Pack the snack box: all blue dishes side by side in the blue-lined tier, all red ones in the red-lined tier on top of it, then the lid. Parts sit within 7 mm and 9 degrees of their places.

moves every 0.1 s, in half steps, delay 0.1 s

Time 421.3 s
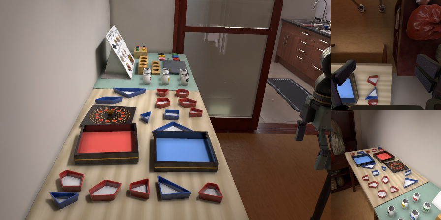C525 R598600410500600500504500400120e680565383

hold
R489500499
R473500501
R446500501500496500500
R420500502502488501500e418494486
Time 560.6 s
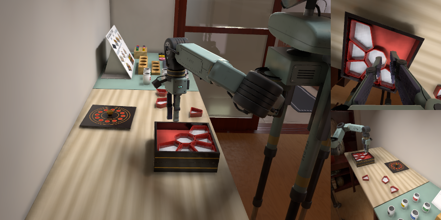C525 R516615496502600490472510596018e554562423

R541502610501532498500e426482563
R543500611501532498500e410506573
R543502611501532498500e406514582
R542504613503534499500e418500594
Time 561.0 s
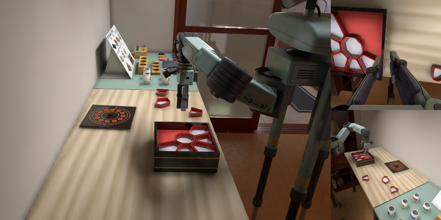C525 R525615520500599490496510599018e536561439

R541506610502532501500e421508602
R543510611502532501500e422520614
R540516607501532498500e439510615
R542520608501534498500e453502619
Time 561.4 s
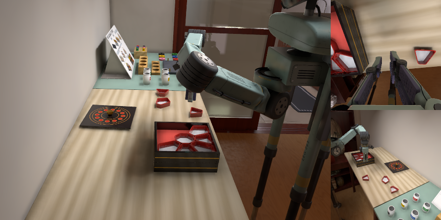C525 R533617540498599490517510598018e523562457

R538528602502532501500
R538540602502532501500
R534556591503530499500
R526570572503524499500
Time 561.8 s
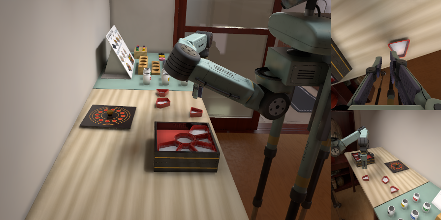C525 R543624565496599490543511590018e514564489

R515570547502514501500
R509558524502508501500
R503538508
hold
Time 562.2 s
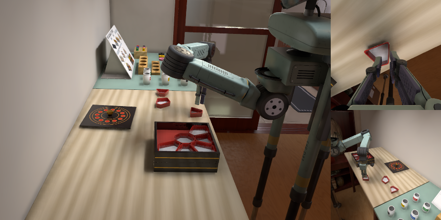C525 R547637574495599491551511585018e513568498

hold
R497500501
hold
R500506500
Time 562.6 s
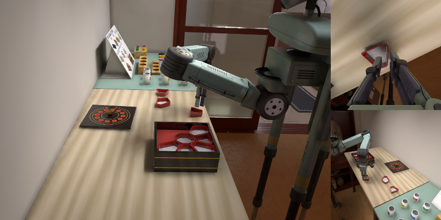C525 R546639574495599492552510585018e513569498

R499514502
R499522502501500498500e493520501
R497528501
R498528499
